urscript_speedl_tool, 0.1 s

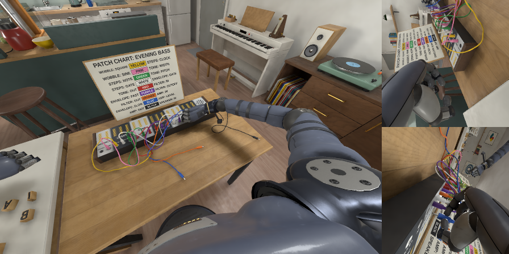R -44 514 503, -76 38 53, -58 0 -82, 0, tips 18 35 106, 19 56 108, 7 45 63, -10 43 55, -22 42 50. L -579 430 181, -38 71 60, -84 1 -54, 11, tips 17 -28 106, 17 -65 108, 6 -44 74, -10 -40 66, -22 -40 60. Base. Camera 606, 0 78 63, 100 0 0

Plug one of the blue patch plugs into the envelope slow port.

speedl(in_tool([0.006, 0.006, 0.012, 0.00, 0.00, 0.00]), a=5) # right
rq_move(255) # right
set_thumb([0.000, 0.000, 0.000]) # right
set_index([0.000, 0.000, 0.000]) # right
set_middle([0.000, 0.000, 0.000]) # right
set_ring([0.000, 0.000, 0.000]) # right
set_little([0.000, 0.000, 0.000]) # right
speedl(in_tool([0.000, 0.000, 0.000, 0.00, 0.00, 0.00]), a=5) # left
rq_move(225) # left
set_thumb([0.000, 0.000, 0.000]) # left
set_index([0.000, 0.000, 0.000]) # left
set_middle([0.000, 0.000, 0.000]) # left
set_ring([0.000, 0.000, 0.000]) # left
set_little([0.000, 0.000, 0.000]) # left
set_base([0.000, 0.000, 0.00])
